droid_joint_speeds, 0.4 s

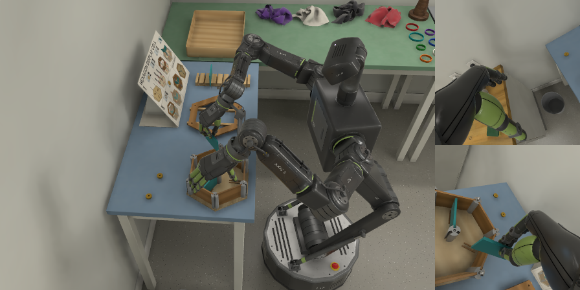R joints 106 34 -94 107 71 -73 59, 512 -67 1050, 2 -5 -100, 95 30 0, 2, tips 14 36 125, 24 51 126, 6 55 125, -10 42 56, -22 42 51. L joints 125 50 -81 73 87 -98 23, 523 341 1286, -1 0 -100, -100 0 1, 96, tips 15 12 123, 21 -106 124, 4 -106 125, -13 -107 122, -28 -104 102. Torso joints 402. Base. Camera 549 1027 2207, -4 -67 -75, -100 9 -3

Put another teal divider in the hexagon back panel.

[-0.09, -0.28, -0.03, -0.12, -0.11, 0.05, 0.11, 1.00, 0.000, 0.000, 0.000, 0.000, 0.000, 0.000, 0.000, 0.000, 0.000, 0.000, 0.000, 0.000, 0.000, 0.000, 0.000, 0.00, 0.00, 0.00, 0.00, 0.00, 0.00, 0.00, 0.00, 0.000, 0.000, 0.000, 0.000, 0.000, 0.000, 0.000, 0.000, 0.000, 0.000, 0.000, 0.000, 0.000, 0.000, 0.000, 0.000, 0.000, 0.000, 0.000]
